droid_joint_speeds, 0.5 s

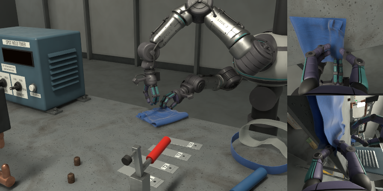R joints 42 -8 108 82 -150 -30 14, 302 238 873, 30 90 -31, 18 27 95, 0, tips 0 -4 97, 8 2 98, -8 5 98. L joints 132 -9 -36 103 39 -49 105, 318 300 910, -6 2 -100, 91 -41 -7, 16, tips 0 14 96, 8 -14 97, -8 -13 97. Torso joints 289. Camera -191 1132 1272, 51 -79 -33, -84 -54 -2

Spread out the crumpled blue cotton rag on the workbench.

[0.00, 0.00, 0.00, 0.00, 0.00, 0.00, 0.00, 1.00, 0.000, 0.000, 0.000, 0.000, 0.000, 0.000, 0.000, 0.000, 0.000, 0.12, -0.01, 0.06, 0.17, 0.08, 0.12, -0.08, 0.81, 0.000, 0.000, 0.000, 0.000, 0.000, 0.000, 0.000, 0.000, 0.000, 0.000]
